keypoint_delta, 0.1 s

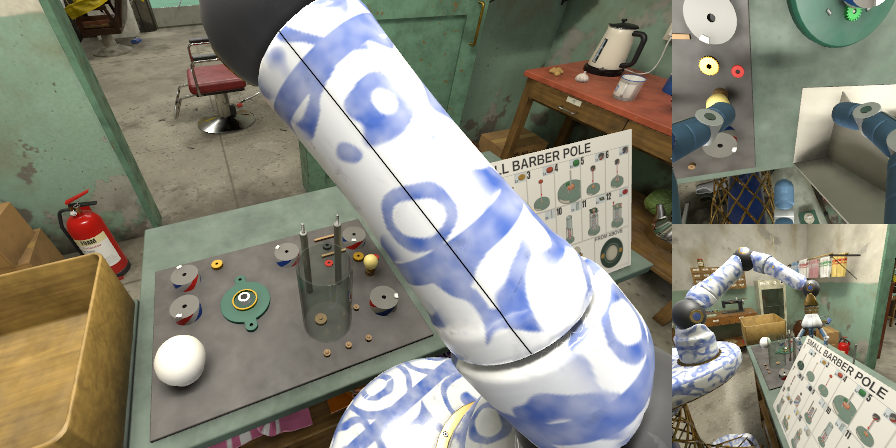R 117 420 534, 26 97 -1, 96 -26 -12, 85, tips 0 -51 147, 43 25 147, -43 25 147. Base. Camera 589, -1 66 75, 100 1 0

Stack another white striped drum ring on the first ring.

R498526451475496512481514476t500500500i500500500m500500500 B500500500
